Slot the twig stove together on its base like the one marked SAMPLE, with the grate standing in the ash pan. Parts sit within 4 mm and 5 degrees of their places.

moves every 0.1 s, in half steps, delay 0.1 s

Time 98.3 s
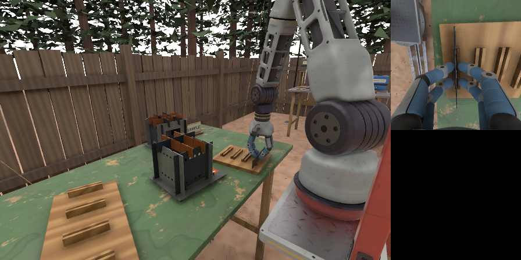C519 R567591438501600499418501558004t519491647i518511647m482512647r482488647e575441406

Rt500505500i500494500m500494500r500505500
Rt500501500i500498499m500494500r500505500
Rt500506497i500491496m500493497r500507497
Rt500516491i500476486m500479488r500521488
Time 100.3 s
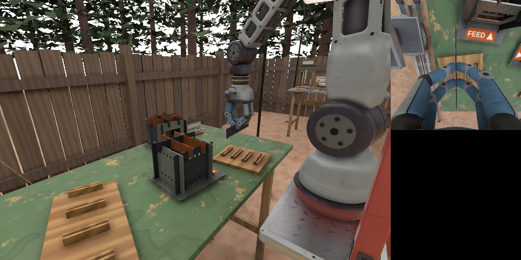C519 R538553425501600500424501565000t519495646i518506646m482506646r482494645e581430368

R406466457500508502500
R404470457500508502500
R404474457500508502500
R400482456500508502500
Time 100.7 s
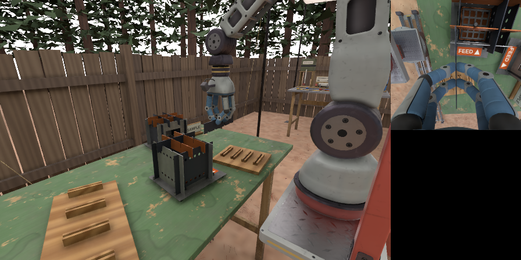C519 R519546416500600500428500569000t519495646i518506646m482506646r482494645e579430367

R400490454500508502500
R404502455500508502500
R411514459500508502500
R437528472500506502500
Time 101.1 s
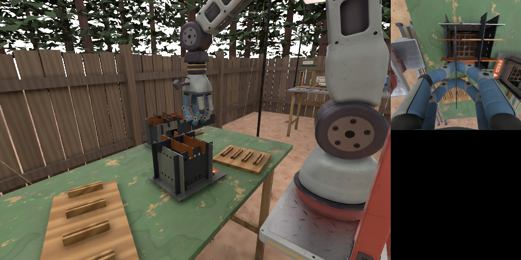C519 R500544407500600500432500573000t519495646i518506646m482506646r482494645e571431369

R465532485
R487524495
hold
hold
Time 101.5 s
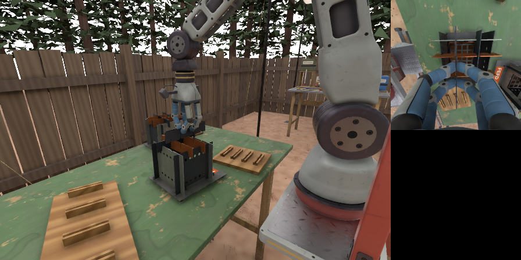C519 R493550404499600500433499574000t519495646i518506646m482506646r482494645e563433371

hold
R500510500500500502500
R500518500
R500524500500498502500
R500524500
